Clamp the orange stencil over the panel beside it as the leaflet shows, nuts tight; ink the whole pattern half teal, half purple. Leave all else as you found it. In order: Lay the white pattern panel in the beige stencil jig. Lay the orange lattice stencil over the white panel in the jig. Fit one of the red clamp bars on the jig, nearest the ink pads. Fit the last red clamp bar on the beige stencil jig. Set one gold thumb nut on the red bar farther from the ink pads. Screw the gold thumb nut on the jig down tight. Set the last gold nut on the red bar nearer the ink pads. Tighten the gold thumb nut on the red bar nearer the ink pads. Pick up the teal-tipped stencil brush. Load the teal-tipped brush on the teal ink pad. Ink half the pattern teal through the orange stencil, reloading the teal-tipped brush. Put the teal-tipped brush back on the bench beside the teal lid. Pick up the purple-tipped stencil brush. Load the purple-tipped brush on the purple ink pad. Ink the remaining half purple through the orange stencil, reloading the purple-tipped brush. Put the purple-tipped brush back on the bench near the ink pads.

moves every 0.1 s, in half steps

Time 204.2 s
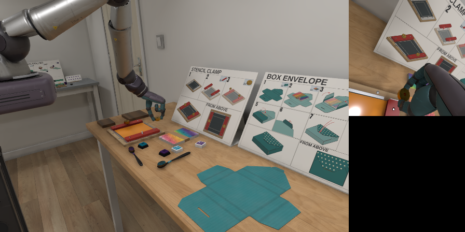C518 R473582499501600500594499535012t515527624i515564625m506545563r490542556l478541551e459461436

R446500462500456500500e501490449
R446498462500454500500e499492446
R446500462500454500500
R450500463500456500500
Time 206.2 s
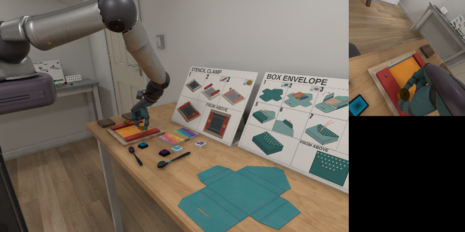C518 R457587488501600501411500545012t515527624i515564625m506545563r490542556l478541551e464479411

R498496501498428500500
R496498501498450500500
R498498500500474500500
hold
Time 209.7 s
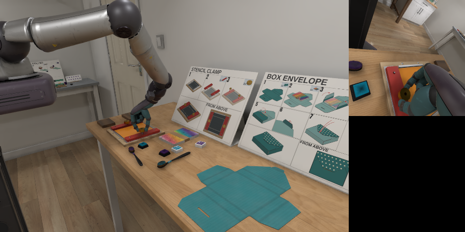C518 R457590488500600500402500518012t515528624i515564625m506545562r490543556l478541551e465483421

R500502500
R498502500
R498502500
R499502498
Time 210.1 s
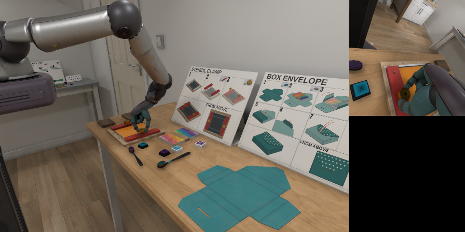C518 R457591488500600500402500518012t515528624i515565625m506545562r490543556l478541551e465483421

R499502498
hold
R500502500
R500502500
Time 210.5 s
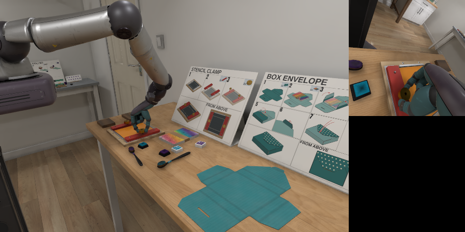C518 R456591488500600500402500518012t515528624i515565625m506545562r490543556l478541551e465484421

R500504500
hold
R500502498
hold
hold
R498502500
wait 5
R499498498
hold
R498496500
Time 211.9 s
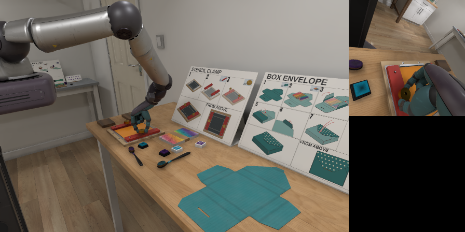C518 R456592488500600500402500518012t515528624i515565625m506545562r490543556l478541551e465484421

R496496501
R498498501
R498500500
hold
R498502500
R498504500
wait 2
R498500501
R500498502
R500498500
R502498500t500514497i502485496
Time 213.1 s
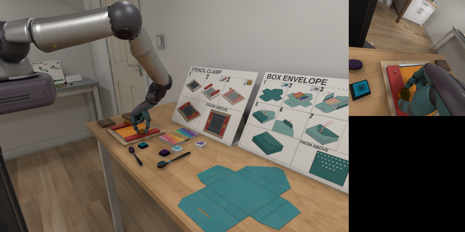C518 R457592488500600500402500518012t515528624i515565625m506545562r490543556l478541551e465484422

R500496498
R498498500
R498500500
hold
R498502500
hold
R500502498
R502502499
R503500497
R499498498
hold
R496500499
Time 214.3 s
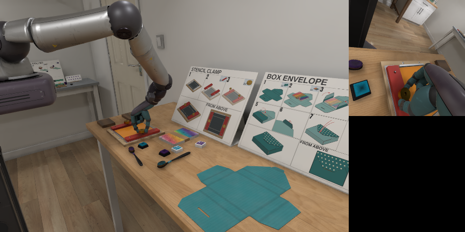C518 R457591488500600500402500518012t515528624i515565626m506545562r490543556l478541551e465484421

R498502500
R498504500
R499504498
R499502498
R497498495
hold
R497498497
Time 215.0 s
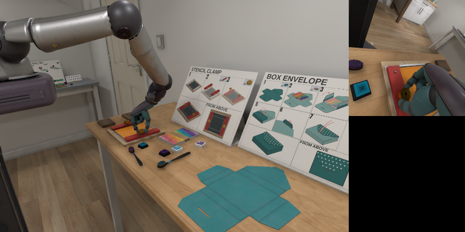C518 R456591488500600501402500518012t514528624i515565626m506545562r490543556l478541551e465484421

R494496499
R496498499
R496500499
R498502500
hold
R499504498
R496502499
hold
R496498501
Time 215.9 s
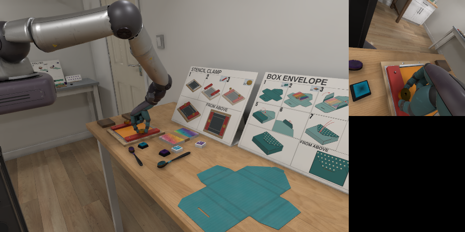C518 R456591488500600500402500518012t514527625i515564626m506545562r490543556l478541551e465484421

R498498500
R498500500
hold
R498502500
R498504500
R498502501
R499498504
hold
R499498504
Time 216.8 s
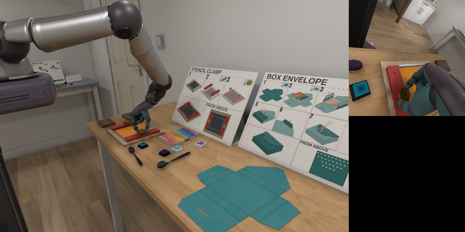C518 R456591488500600500402500518012t515527625i515564626m506545562r490543556l478541551e465484422

R500496502
R500498500
hold
R500500500
R500502500
hold
R500502500
R501502502
R501500504
R504498501
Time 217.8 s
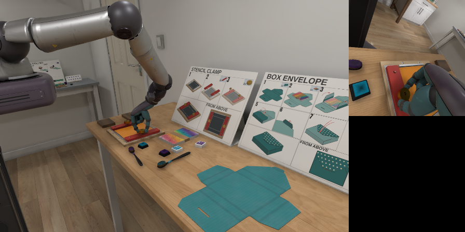C518 R456592488500600500402500518012t515528625i515564626m506545562r490543556l478541551e465484422

R502498499
R501500496
R500502498
R500502498
R500504498
R502502499
R504498499
R502498499
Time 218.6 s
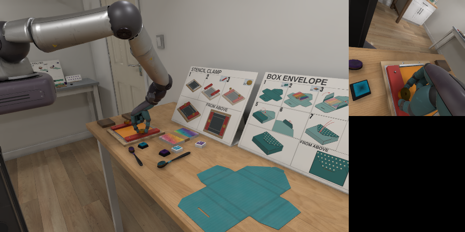C518 R457591488500600500402500518012t515528624i515565626m506545562r490543556l478541551e465484422

R500500498
R500502498
R500504498
hold
R502502499
R503500497
R501500496
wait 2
R499502498
R499500498
R501498494
R501498496
R500500498
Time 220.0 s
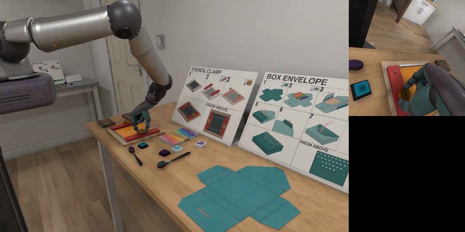C518 R457591488500600501402500518012t514529624i515565626m506545562r490543556l478541551e465484421

hold
R499502498
hold
R500504498
R503502497
R501500494
R499498496
R497500497
hold
R497502497
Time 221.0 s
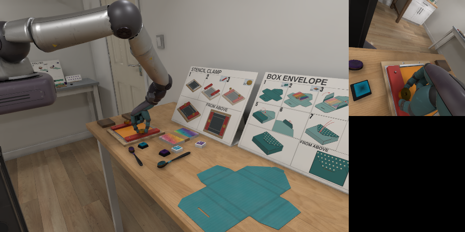C518 R456592488500600501402500518012t514528624i515565626m506545562r490543556l478541551e465483421

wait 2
R497500495
hold
R497500497
Rt503514496
R498502500
hold
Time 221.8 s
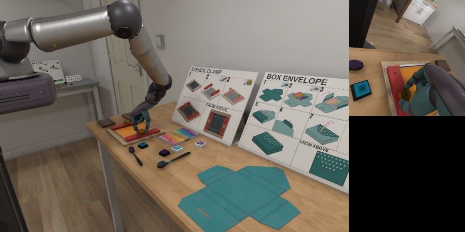C518 R456592488500600500402500518012t514528624i515565626m506545562r490543556l478541551e465483421

R497502497
R495500497
hold
R496500499
hold
R498502500
hold
R494500499
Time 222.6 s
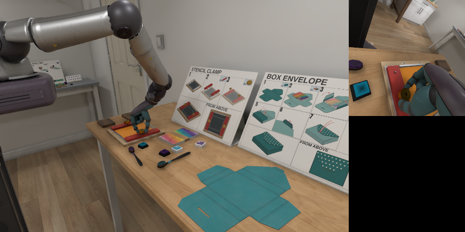C518 R456592488501600500402500518012t514527624i515564626m506545562r490543556l478541551e465483421

hold
R496500499
R498500500
R498502500
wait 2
R494500499
R494498500
hold
R495496503t503516496i502488496
R496496501
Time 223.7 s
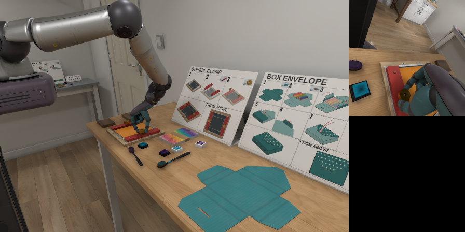C518 R456591488501600500402501518013t515526625i515563625m506545562r490543556l478541551e465483422

R498498500
R498500500
R498502500
R498504500
hold
R496504501
R496502501
R497498503
R500498502
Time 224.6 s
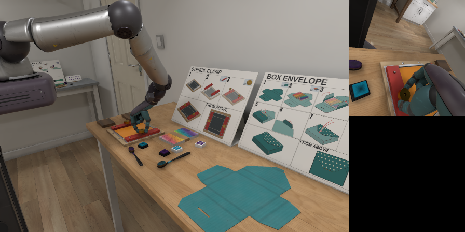C518 R456592488501600500402500518013t515526625i515563625m506545562r490543556l478541551e465483422

R500500500
hold
R500502500
hold
R498502501
R499498504
R501500502
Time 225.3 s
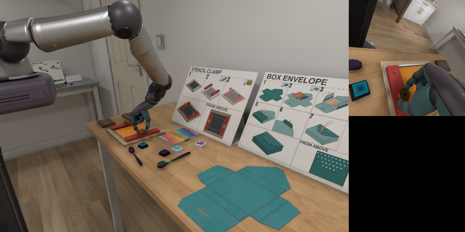C518 R456592488500600500402500518012t516527624i515564625m506545562r490543556l478541551e465484422

R502500500
hold
R500502500
hold
R501500502
R501498502
R502500500
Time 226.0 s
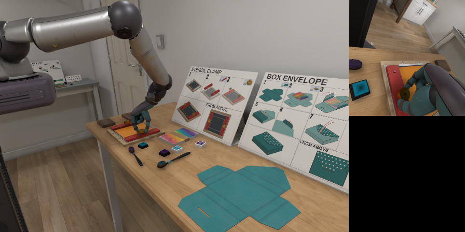C518 R456592488500600500402500518012t516528624i515564625m506545562r490543556l478541551e465484422

R500500498
hold
R500502498t499515496i502486496
R500502500
R503500503
R502498500
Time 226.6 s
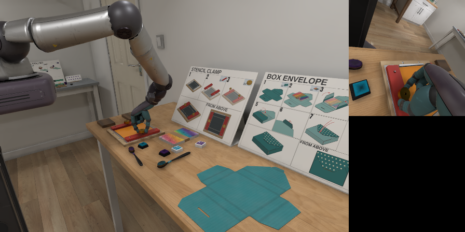C518 R457592488500600500402500518012t516528624i515565625m506545562r490543556l478541551e465484422

R500500498
hold
R500502498
hold
R500504498
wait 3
R498498500
hold
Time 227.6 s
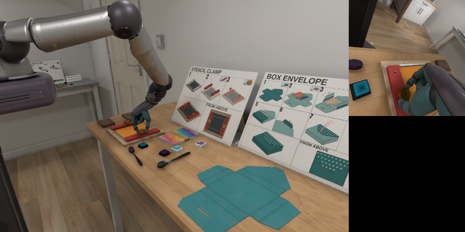C518 R457592488500600500402500518012t515528624i515565625m506545562r490543556l478541551e465484422

hold
hold
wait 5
R500502498500522500500t501522493i504478493m500500501
R500504498500550500500t502527490i505472489
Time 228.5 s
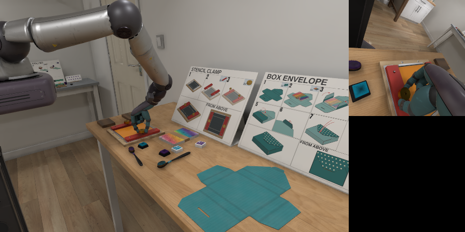C518 R457592488500600500403500525011t515529624i516565626m506545563r490543556l478541551e465483421

R500504498500586500500t502528489
R500502498500612500500
R500502498502630500500t503527490
R500502498502636500500t503526491i505474490
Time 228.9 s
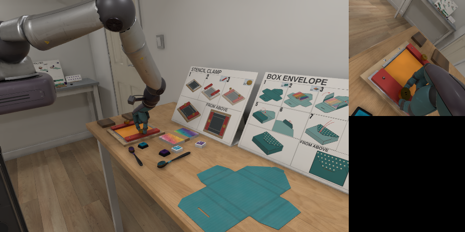C518 R457592488500600500438500579011t514529624i515564625m506545563r490543556l478541551e463479409

R500502500502638500500t503524492i504475491
R498502500502640500500t504523492i502477491
R498500500502640500500t507525492i499476491
R500500498500640498500t506524492i503479492e503470561
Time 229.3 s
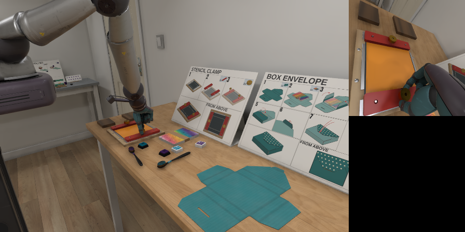C518 R456592489499600501517499599012t512527624i515563625m506545563r490543556l478541551e461470408

R500502498500638498500t506523492i502481493
R501502496498638500500t506522493i503484494
R501502496498638500500t505521494i502485495e517548579
R499502496498638500500t505522494
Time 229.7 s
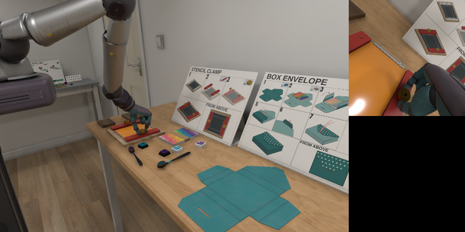C518 R457592488499600501584500554013t514526624i515562625m506545563r490543556l478541551e463471420

R497500495498638500500t505524492i503483494e514580576
R497500495498638500500i503482494
R497500497498640500500t505525492e507588564
R497500497498640500500t505528490i503479492
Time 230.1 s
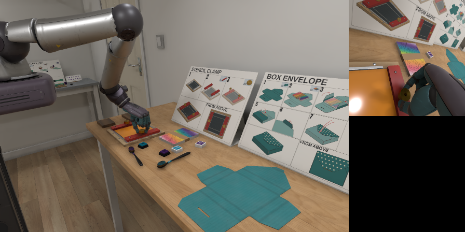C518 R457592488500600501597500474012t514527624i515563625m506545563r490543556l478541551e465484431

R497500497498640500500t505527491
R498500500498638500500t505526491e496578532
R499500498498638501500i504480493e494552532
R499500498500634502500t505525492e495526530
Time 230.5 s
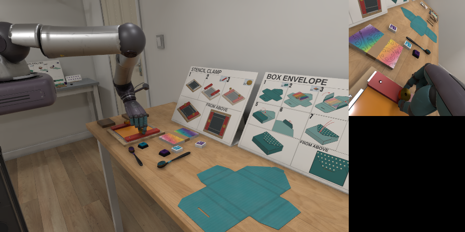C518 R457592488500600500546500411012t514527624i516563625m506545563r490543556l478541551e465497437

R498500500500616500500t505524492i503481493e496504524
R500500500500590500500t506523493
R500500500500556500500i501482494
Ri503482494
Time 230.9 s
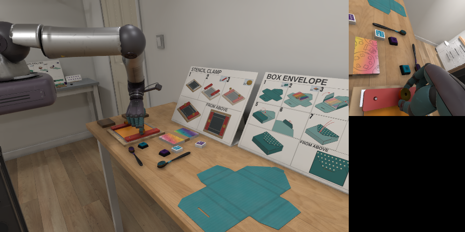C518 R457592488500600500500500400012t514527624i515563625m506545563r490543556l478541551e464498440

hold
R500500498
Rt505521494i503482494
Rt503516496i502487496
Rt501505499i501495499
Rt500499500i500501500
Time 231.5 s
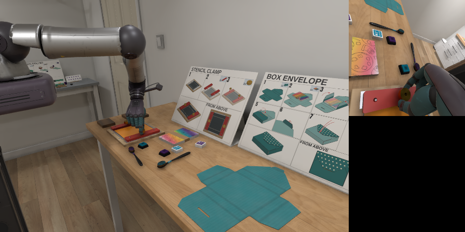C518 R457592488500600500497500400013t514527624i515564626m506545563r490543556l478541551e464499440

Rt500497500i500503500
Rt501496500i500505500
Rt501494500i500508500m500498503r500499502l500499501
Rt501496500i500505500m500500506r500498506l501498505
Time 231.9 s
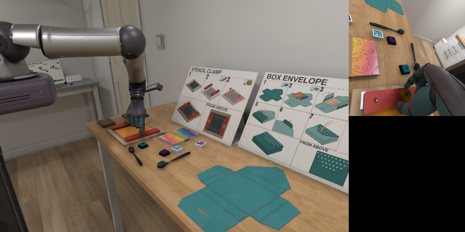C518 R457592488500600500496500400021t515521624i515571626m506544565r490542557l478541552e464499440

Rt500499500m500500507r500499504l500499504
R498498500500496500500m500500506r500499503l500499503
R498500500500476500500m500499505r500500502l500500502
R499500498500452500500
